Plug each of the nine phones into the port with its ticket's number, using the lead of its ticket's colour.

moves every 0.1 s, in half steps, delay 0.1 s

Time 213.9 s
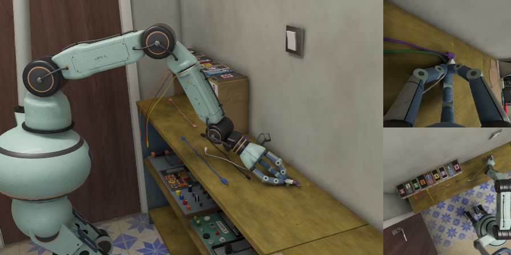C522 R563671557575556464487459410000t500493647i506504646m492506647e472561584

R500464500m509493495
R500458500t500508496i493496496m510492494
R500460500t500509495i492496495m511492493
R502474500t500509496i493496496m510492494
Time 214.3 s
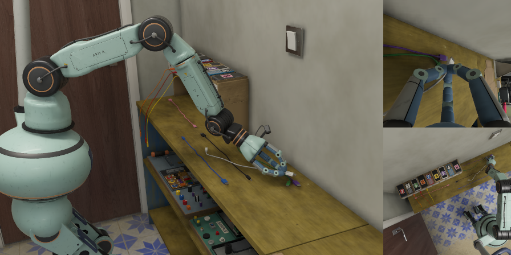C522 R563663557575556464487459410000t500493647i506503645m493506647e470554585

Rt500507496i495498497m508494495
hold
R500500500
hold
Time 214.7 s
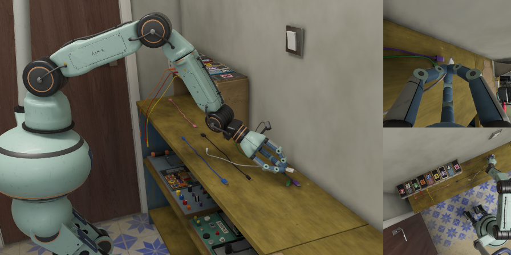C522 R563662557574556464487459410000t500493647i506503645m493506647e469553585

R498494500
R498486498t500507497
R498476498
R496468498
R490456499500498500500
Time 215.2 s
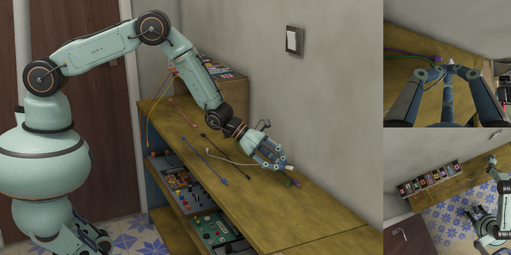C522 R563658556575556464487459410000t500493647i506503645m493506647e468549585

R484446499500494500500
R480436499500492498500i495497497
R474428498500490498500
R468422498502486496500
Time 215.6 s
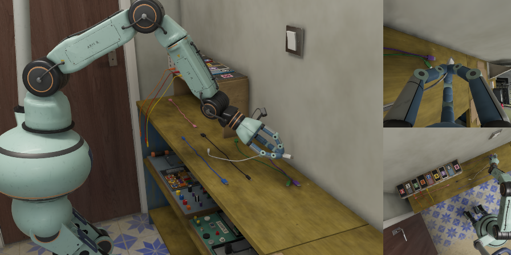C522 R559646556577555467491459409000t500493647i506503645m493506647e462536583

R466418498502484496500
R462422499500482496500
R460422497500480496500
R460424499502480496500
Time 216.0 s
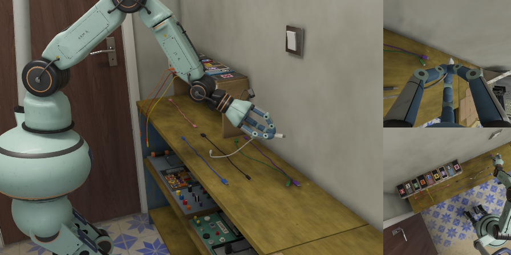C522 R552628556582553477501459409000t500493647i506503645m493506647e450521581

R460424497502480496500
R462424497500480496500
R462424499500480496500
R462428501502480496500
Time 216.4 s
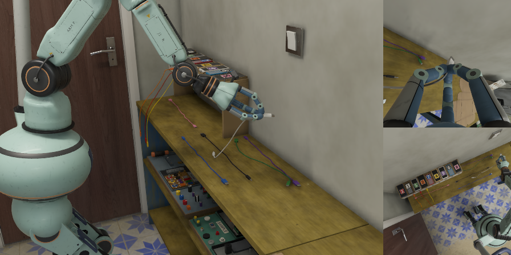C522 R543611556586550490513460409000t500493647i506503645m493506647e437509578

R462430499502482496500
R464428496502482496500
R464428498500480496500
R460426501500480496500
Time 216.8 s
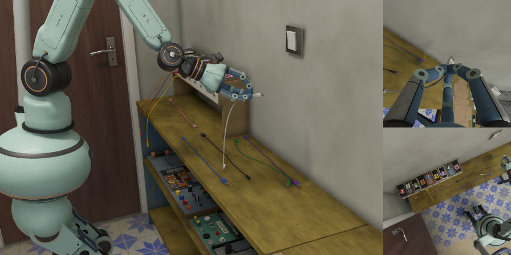C522 R535596556588547503524460411000t500493647i506503645m493506647e423501578

R462424501502480496500
R468424500502480496500
R478430503500480496500
R491436509500482498500
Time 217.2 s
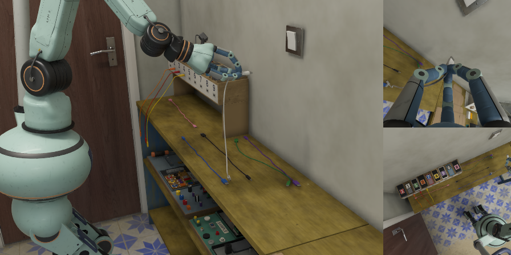C522 R528579557588544516535460415000t500493647i506503645m493506647e412496580

R503442510500486498500
R513452511502490498500
R519460513502490498500
R525470514
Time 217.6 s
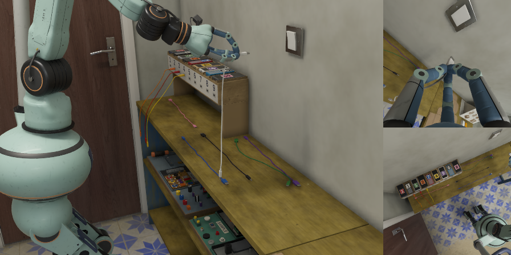C522 R529567559587542525542460419000t500493647i506503645m493506647e409495581

R529482512500496498500
R527490510
R521496509
R510498505
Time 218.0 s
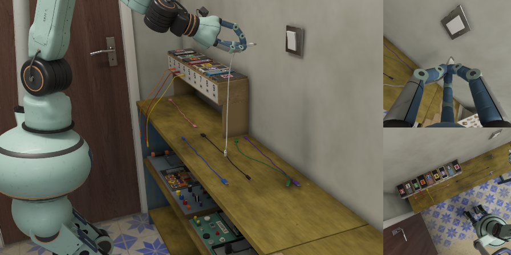C522 R534564562587542527545459420000t500493647i506503645m493506647e412496581

hold
hold
hold
hold
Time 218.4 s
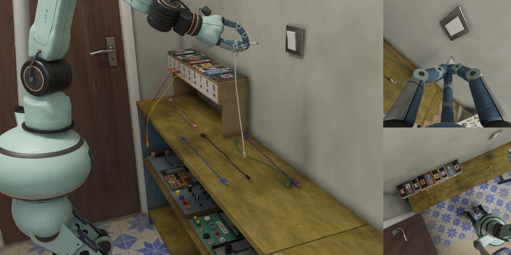C522 R535564562587542527544459420000t500493647i506503645m493506647e412496581

B499502500
B498505500
B496509500
R498498502 B495513500
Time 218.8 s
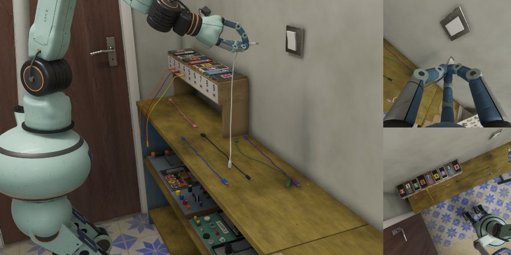C522 R534564563587542527544459420000t500493647i506503645m493506647e410496582

B494517500
B492521500
B490525500
B490527500
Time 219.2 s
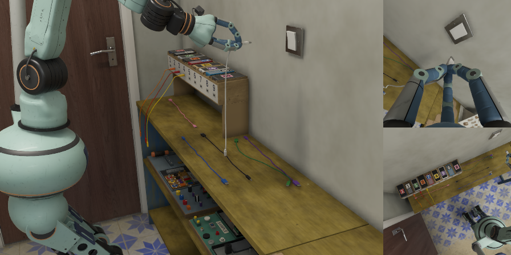C522 R528564569587542527544459420000t500493647i506503645m493506647e403496589

B489529500
B488532500
B486534500
B486536500
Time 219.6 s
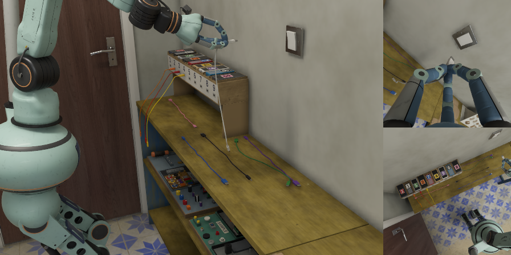C522 R518564579587542527544459420000t500493647i506503645m493506647e393496599

B486537500
B485538500
B485538500
B485539501
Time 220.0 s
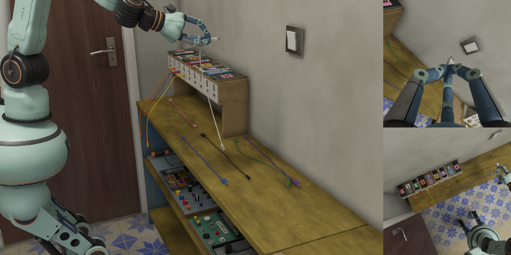C522 R505564591587542527544459420000t500493647i506503645m493506647e380496611

B485538501
B486537500
B486537500
B487535500
